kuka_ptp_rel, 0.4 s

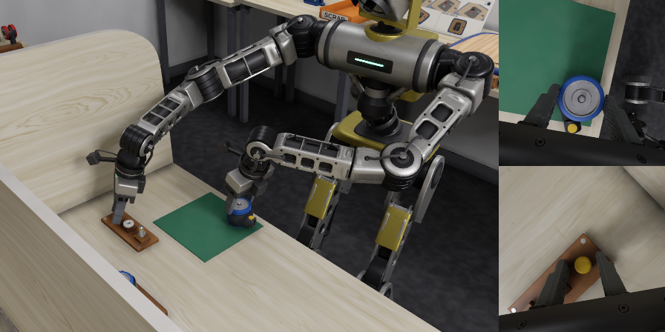R joints 63 36 -62 52 -130 75 56, 613 -384 28, 24 -21 -95, -66 -75 0, 38. L joints 64 -4 -74 69 70 -79 148, 430 -146 61, -6 -33 -94, -99 16 1, 58. Torso joints 356. Camera 1272 494 835, -68 -50 -53, -60 80 2

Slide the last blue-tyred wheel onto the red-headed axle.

R: PTP_REL {A1 -0.07, A2 -0.05, A3 -0.03, A4 -0.11, A5 -0.03, A6 -0.15, A7 0.01}
R: GRIP(9.1)
L: GRIP(84.2)
